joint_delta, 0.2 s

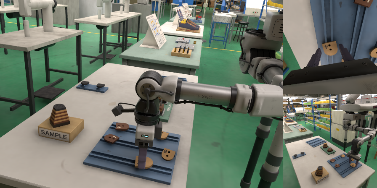R joints -107 89 90 98 91 90 -7, 518 447 42, 1 0 -100, 29 -96 1, 59. Torso joints 614. Base. Camera 345 1025 494, 29 -87 -39, -93 -35 8

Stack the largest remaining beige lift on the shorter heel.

R500494508502507493499500 B500500500
